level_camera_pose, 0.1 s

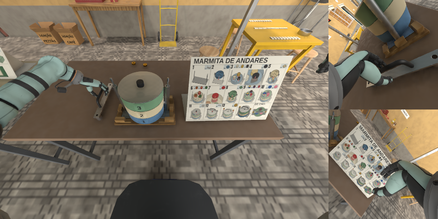R 412 169 218, -1 100 -1, -17 0 99, 42, tips 13 12 105, 17 66 105, 3 67 105. L -343 441 407, 0 100 -1, -95 0 -32, 32, tips 13 -17 104, 17 -62 106, 4 -61 105. Base. Head 0 43. Camera 505, 0 82 57, 100 0 0
R603542304499600499483500599042t500500500i500500500m500500500 L414610352500600499405500468032t500500500i500500500m500500500 B500500500 E500500

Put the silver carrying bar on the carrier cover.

R603542304499600500483500599042t500499500 L414612352500600500405500468033t500501500m500499500
